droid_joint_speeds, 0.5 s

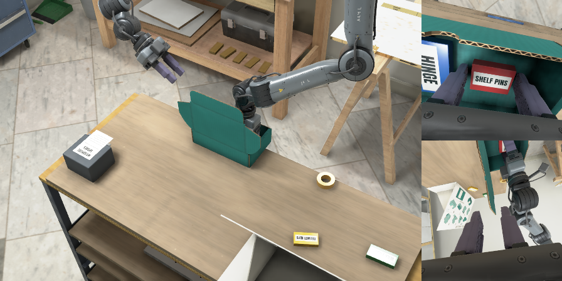R joints 35 63 -66 108 -43 19 31, 366 -146 303, -4 82 -57, -100 -4 2, 30. L joints 14 19 -68 82 -33 -63 102, 282 44 38, 11 1 -99, -4 100 0, 72. Torso joints 756. Base. Camera 1332 778 1380, -53 -45 -72, -59 80 -6

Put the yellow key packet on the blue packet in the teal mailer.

[0.00, 0.00, 0.00, 0.00, 0.00, 0.00, 0.00, 0.68, -0.15, 0.20, 0.31, 0.49, -0.36, 0.03, 0.17, 0.24, 0.000, 0.000, 0.000, 0.000]
